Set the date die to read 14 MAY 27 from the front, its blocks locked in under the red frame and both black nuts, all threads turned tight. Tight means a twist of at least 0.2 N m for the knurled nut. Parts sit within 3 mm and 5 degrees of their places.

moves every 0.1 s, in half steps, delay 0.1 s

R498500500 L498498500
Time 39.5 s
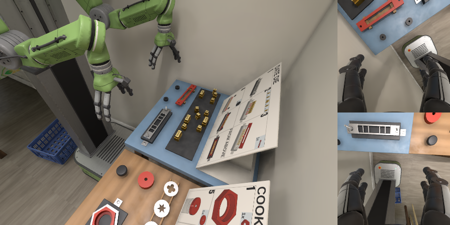C547 R454608358505600502462504408126t518426647i518574647m482574647r482426647e377564373 L498608438502600497412500453126t518574647i518426647m482426647r482574647e425564461

hold
Re500498500 L498500500e502512500
hold
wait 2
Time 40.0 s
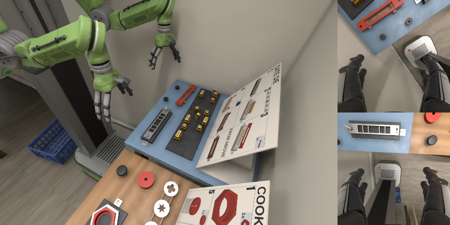C547 R454608358505600502462504408126t518426647i518574647m482574647r482426647e377564373 L498608438502600497412500453126t518574647i518426647m482426647r482574647e425566461

hold
B501500500
B509497500
B522492500
B535488500
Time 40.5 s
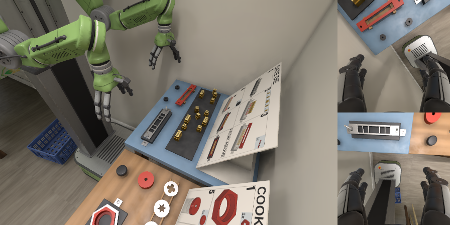C547 R455607358506600502462504408126t518426647i518574647m482574647r482426647e380564370 L499608437502600496412500453126t518574647i518426647m482426647r482574647e428566457

B541486500
B541487500
B533489500
B520493500
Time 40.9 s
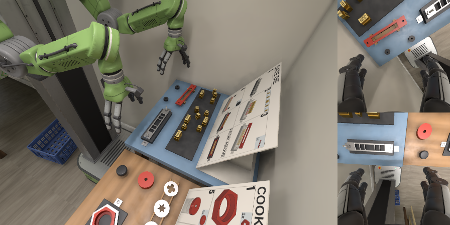C547 R469609343505600503462504408126t518426647i518574647m482574647r482426647e393564357 L513609423502600497412500453126t518574647i518426647m482426647r482574647e441566445

hold
hold
hold
hold
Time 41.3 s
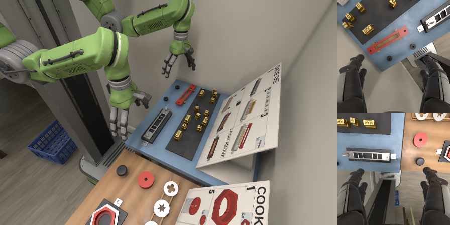C547 R469608342505600502462504408126t518426647i518574647m482574647r482426647e393564356 L513608422502600497412500453126t518574647i518426647m482426647r482574647e441566444

hold
hold
hold
R498498500
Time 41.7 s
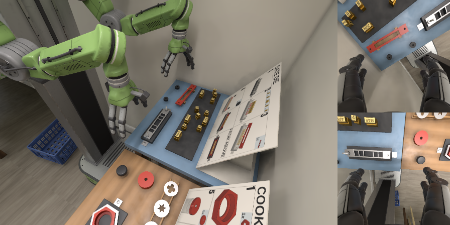C547 R471608341505600502462504408126t518426647i518574647m482574647r482426647e394564356 L515608421502600497412500453126t518574647i518426647m482426647r482574647e442566444

hold
hold
R504490498500502500500t500505500i500495500m500495500r500505500 L517494479t500495500i500505500m500505500r500495500
R517482487500504500500t500510500i500490500m500490500r500510500 L541490451500502500500t500489500i500511500m500511500r500489500
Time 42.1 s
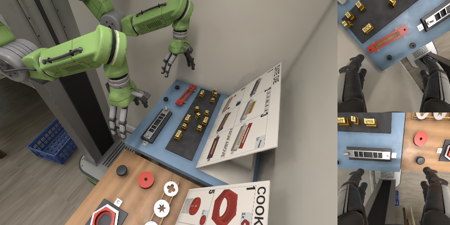C547 R470608342505600502462504408126t518426647i518573647m482573647r482427647e395564356 L514608421502600497412500453126t518574647i518426647m482426647r482574647e443565443

R528474468500508500500t500511500i500489500m500489500r500511500 L550488438498518498500t500489500i500512500m500512500r500488500
R529466452500514500500t500509500i500489500m500489500r500511500 L544488441496536498500t500491500i500511500m500511500r500489500
R519462434500520500500t500507500i500489500m500489500r500511500 L525490458494556498500t500493500i500511500m500511500r500489500
R505466425500524500500t500505500i500489500m500489500r500511500 L506492477492570499500t500495500i500511500m500511500r500489500
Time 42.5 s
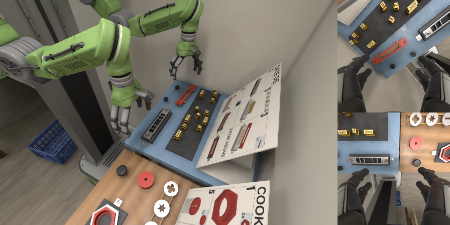C547 R476601334505600502454504411104t518440647i518559647m482559647r482441647e402560354 L524606409501600495404500471103t518560647i518441647m482441647r482559647e454564439

R491474424500526500500t500505500i500489500m500489500r500511500 L495494488494576498500t500495500i500511500m500511500r500489500
R481482427498526500500t500506500i500489500m500489500r500511500 L495494492496578498500t500493500i500511500m500511500r500489500
R480490443498520500500t500508500i500489500m500489500r500511500 L499496492498580498500t500492500i500511500m500511500r500489500
R483498465498512500500t500509500i500489500m500489500r500511500 L504498494502580500500t500492500i500512500m500512500r500488500e520492493
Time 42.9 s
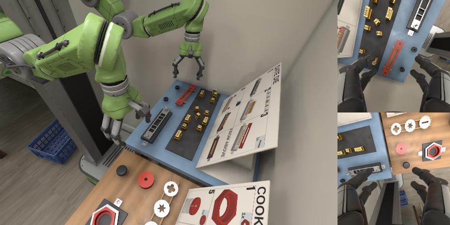C547 R474596318506600501439504421082t518447647i518545647m482545647r482455647e406558351 L524605406498600491404501528081t518552647i518455647m482455647r482545647e457565438

R493500482498506500500t500509500i500489500m500489500r500511500 L506498494504578500500t500491500i500512500m500512500r500488500
Rt500509500i500488500m500488500r500512500 L510498495502578498500t500491500i500512500m500512500r500488500
Rt500508500i500488500m500488500r500512500 L512500499502578496500t500491500i500512500m500512500r500488500
R496498504500500500500t500510500i500493500m500493500r500511500 L514498501502578496500t500490500i500513500m500513500r500487500
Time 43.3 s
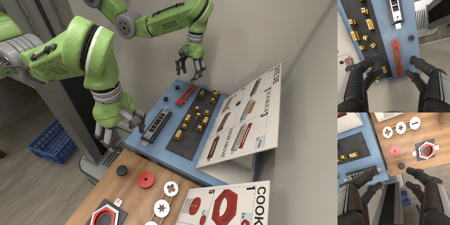C547 R473597314505600500435504424057t518459647i518532647m482532647r482468647e405558350 L526605405495600495436500577056t518541647i518469647m482469647r482531647e461564436

Rt500512499i500494499m500494499r500506499 L518498503502578496500t500488500i500506500m500506500r500494500
Rt500512499i500496499m500496499r500504499 L522500504502578496500t500487500i500505500m500505500r500495500
Rt500503499i500493498m500493498r500507498 L527502510502578498500t500488500
Rt500510497i500480494m500480494r500519494 L531502514500578500500t500494498i500513496m500513496r500487496
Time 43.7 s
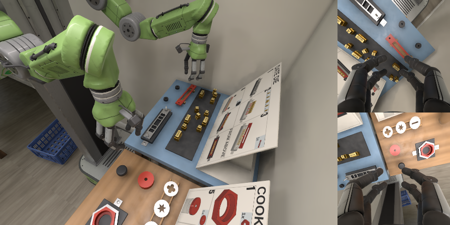C547 R472596314506600501435504424036t518473646i518524646m482524646r482477646e405558351 L531605405496600499490500599031t518526647i518478647m482478647r482522647e466566434

Rt500504501i500500501m500500501r500499501 L535504518500578504500t500498500i500501500m500501500r500499500
Ri500505502m500505502 L538504521502578506500t500498500
Rr500490503 L538504523505580508500
L538506525509578509500
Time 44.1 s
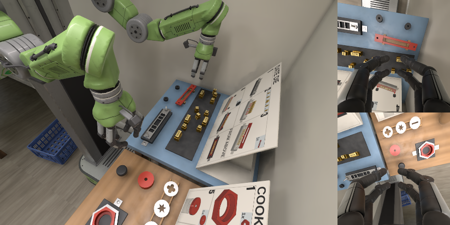C547 R472596314505600501435504424028t518477647i518521646m482521646r482479646e405558351 L539606409493600503547501588023t518521647i518481647m482481647r482519647e475565432

L540506525513576509500
L542504523517576511500
L542504521521574511500
L541504519525574508500
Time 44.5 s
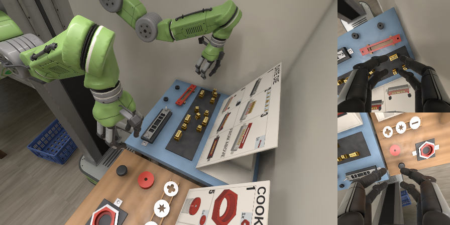C547 R472596314505600501435504424030t518477647i518522646m482522646r482477647e405558351 L548608415489598519588500548024t518520647i518480647m482480647r482520647e485563428

L541506517530572506500
L539510513536570501500
L535514510538570497500
L531516508540568493500
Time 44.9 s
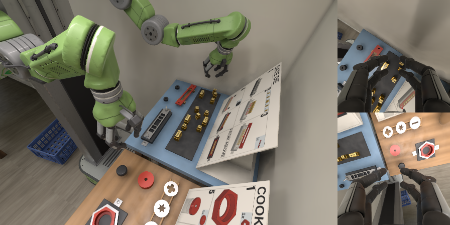C547 R473597314505600501435504424030t518477647i518522646m482522646r482477647e405558351 L558610419501590544600501496024t518520647i518480647m482480647r482520647e487565423

L525522508541566487500
L519528507537560483500
L512536503527546484500
L508540501517530487500
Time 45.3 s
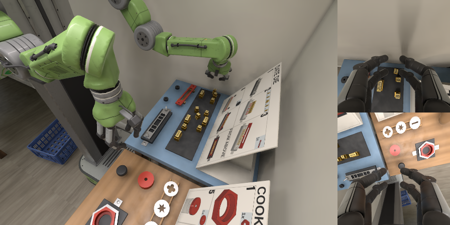C547 R472596314505600501435504424030t518477647i518522646m482522646r482477647e405558351 L564615421531574560588501453024t518520647i518480647m482480647r482520647e477571423

L504540502509514491500
R500500500 L500534502
L498520500500502496500
hold
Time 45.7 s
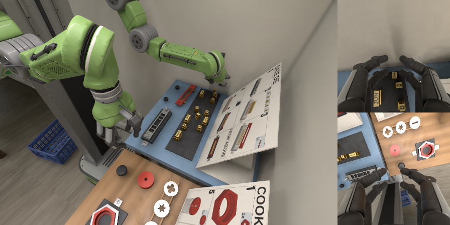C547 R473597314505600501435504424030t518477647i518522646m482522646r482477647e405558351 L566623421539569561584501445024t518520647i518480647m482480647r482520647e475573423

hold
hold
hold
hold
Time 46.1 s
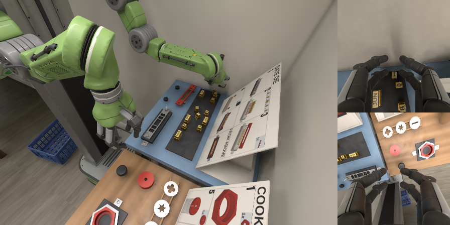C547 R472597314505600501435504424030t518477647i518522646m482522646r482477647e405558351 L565623421540569560583500445024t518520647i518480647m482480647r482520647e474573423

L500514498
L502526498
L500530498
L500526500
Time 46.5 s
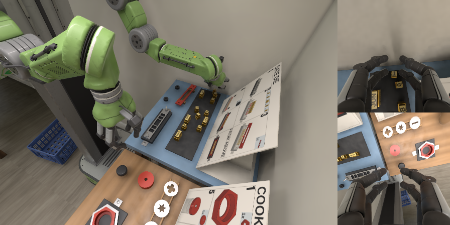C547 R473597314505600501435504424030t518477647i518522646m482522646r482477647e405558351 L566627421540569561583500445024t518520647i518480647m482480647r482520647e476572423

L498522500
L496516500
L498508500
hold
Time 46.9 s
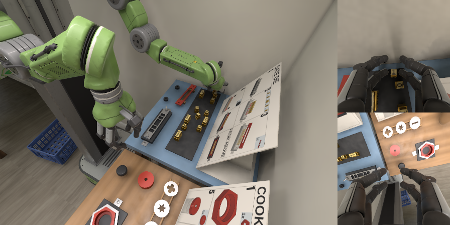C547 R472597314505600501435504424030t518477647i518522646m482522646r482477647e405558351 L566632421540569561583500445024t518520647i518480647m482480647r482520647e476572422

hold
hold
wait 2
L496496502
hold
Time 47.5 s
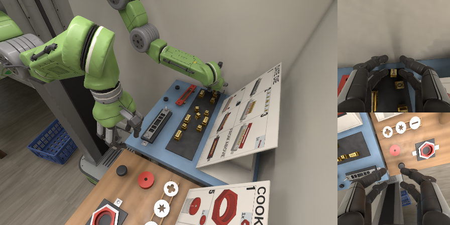C547 R473597314505600501435504424030t518477647i518522646m482522646r482477647e405558351 L566632421540569560583500445024t518520647i518480647m482480647r482520647e476572422

L498498500
hold
hold
Lt500497500i500504500m500504500r500496500
Lt500495500i500506500m500506500r500494500
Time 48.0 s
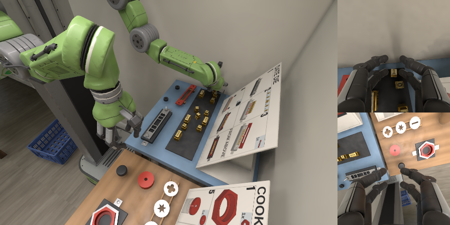C547 R472597314505600501435504424030t518477647i518522646m482522646r482477647e405558351 L566632421540569560583500445024t518520647i518480647m482480647r482520647e476572422

Lt500495500i500506500
Lt500495500i500506500m500506500r500494500
Lt500495500i500506500m500506500r500494500
Lt500495500i500506499m500506499r500499499
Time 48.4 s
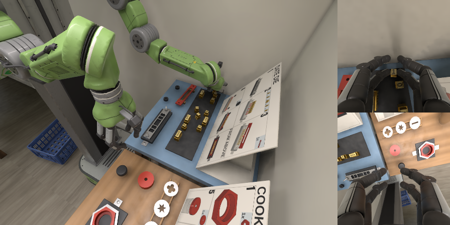C547 R472597314505600501435504424030t518477647i518522646m482522646r482477647e405558351 L566632421540569560583500445010t518513647i518487647m482486647r482514647e476572422

Lt500495500i500506499m500501499r500499499
Lt500495500i500506500r500499499
Lt500495500
Lt500498499i500503498m500508498r500493498
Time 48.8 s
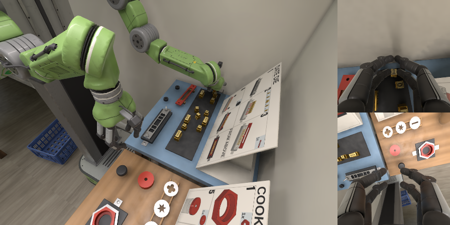C547 R472597314505600501435504424030t518477647i518522646m482522646r482477647e405558351 L566632421540569560583500445000t518507647i518493647m482487647r482515647e476572422

Lt500498498i500504497r500493497
hold
Li500503498
Lm500507497
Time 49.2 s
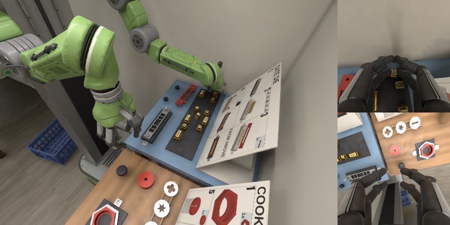C547 R472597314505600501435504424030t518477647i518522646m482522646r482477647e405558351 L566632421540569560583500445000t518507646i518494646m482488647r482514647e476572422

L498494502
L498468502
L498442500i500503499
L498426500r500493498
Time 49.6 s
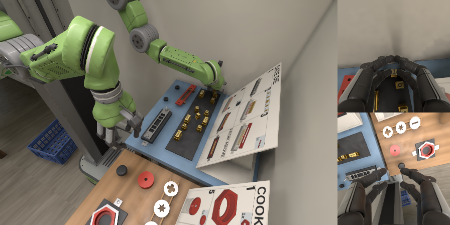C547 R473597314505600501435504424030t518477647i518522646m482522646r482477647e405558351 L566627421540569560583500445000t518507646i518494646m482488647r482514647e475573423

L498426502
L498454502
hold
hold
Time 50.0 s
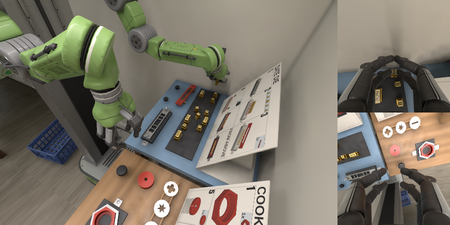C547 R472597314505600501435504424030t518477647i518522646m482522646r482477647e405558351 L566616421541569560583500444000t518507646i518493646m482488647r482515647e474573423

L498498500
hold
hold
B499500500
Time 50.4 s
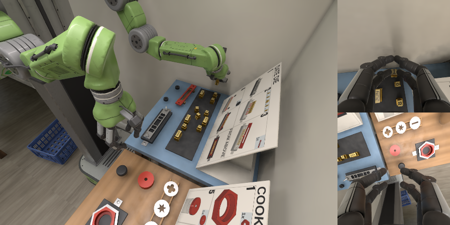C547 R473597314505600501435504424030t518477647i518522646m482522646r482477647e405558351 L566616421540569560583500445000t518507646i518493646m482488647r482515647e474573423

L498498502 B490500500
B475500500
B460500500
B451500500
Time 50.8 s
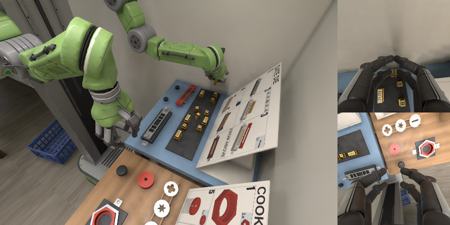C547 R468597316505600501435504424030t518477647i518522646m482522646r482477647e396558355 L561617423540569561583501445000t518507646i518494646m482488647r482515647e465573428

B448500500
B454500500
B466500500
L516508493500500502500 B483500501
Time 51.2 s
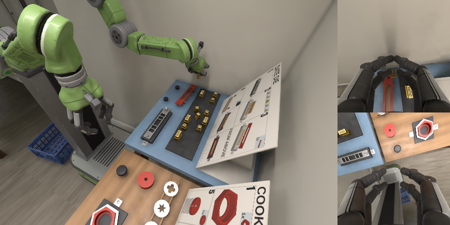C547 R445595328506600500435504424030t518477647i518522646m482522646r482477647e379558363 L539614434541569560583499445000t518507646i518494646m482488647r482515647e449573436

hold
hold
hold
L492496503
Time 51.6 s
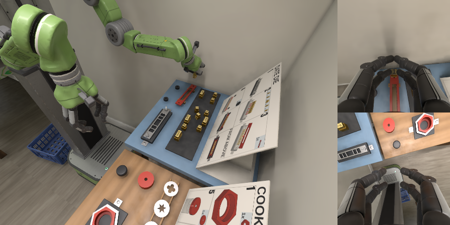C547 R447597327505600501435504424030t518477647i518522646m482522646r482477647e379558364 L540616434540569560583500445000t518507646i518494646m482488647r482515647e448572437

hold
hold
hold
hold
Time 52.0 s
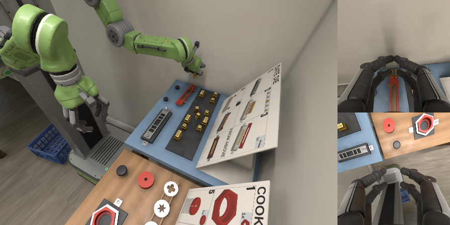C547 R445596328506600500435504424030t518477647i518522646m482522646r482477647e378558364 L538615435540569560583499445000t518507646i518494646m482488647r482515647e447573437

hold
hold
hold
L488496495492484503500
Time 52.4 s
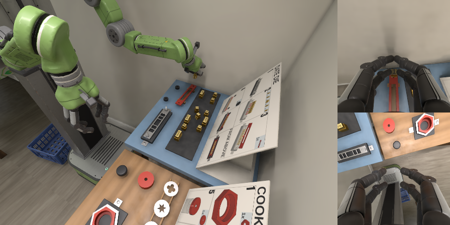C547 R446597327505600501435504424030t518477647i518522646m482522646r482477647e379558364 L539616434540569560583500445000t518507646i518494646m482488647r482515647e448573437

L481496487482464507500
L483498481475448510500
L482502479471438512500
L482502479467434508500
